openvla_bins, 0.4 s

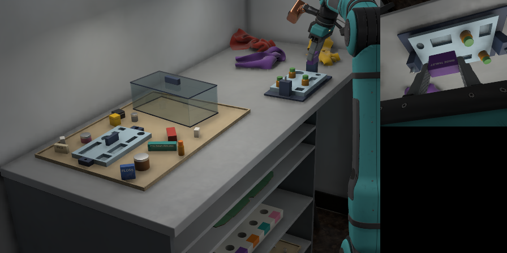R 444 -258 2006, -19 81 55, -56 37 -74, 51. Base. Camera 735, -6 -91 -41

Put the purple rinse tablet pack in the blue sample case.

129 153 140 128 128 128 108 128 128 128
